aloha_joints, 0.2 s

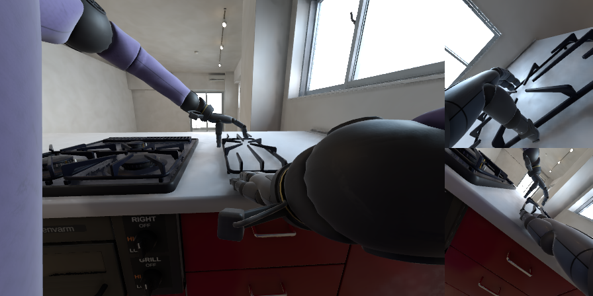R joints 98 -2 -110 103 -156 54 -89, 444 169 -26, 16 23 -96, 69 67 28, 26, tips 52 88 63, 26 130 85, 7 130 85. L joints -53 133 25 65 22 41 81, 660 394 50, 24 -23 -94, -66 67 -33, 83, tips 16 11 104, 26 -92 106, 7 -92 106. Torso joints 240. Camera 242 64 154, 72 65 -25, 67 -74 0
[-0.931, 2.323, 0.433, 1.137, 0.378, 0.708, 1.419, 1.00, 0.016, 0.011, 0.104, 0.026, -0.092, 0.106, 0.007, -0.092, 0.106, 1.705, -0.027, -1.924, 1.790, -2.724, 0.945, -1.545, 0.32, 0.052, 0.088, 0.063, 0.026, 0.130, 0.085, 0.007, 0.130, 0.085, 0.240]

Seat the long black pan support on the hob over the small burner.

[-0.981, 2.315, 0.460, 1.129, 0.394, 0.696, 1.379, 0.88, 0.016, 0.002, 0.106, 0.026, -0.087, 0.106, 0.007, -0.087, 0.106, 1.705, -0.027, -1.924, 1.791, -2.725, 0.945, -1.545, 0.32, 0.052, 0.088, 0.062, 0.026, 0.130, 0.084, 0.007, 0.131, 0.084, 0.240]
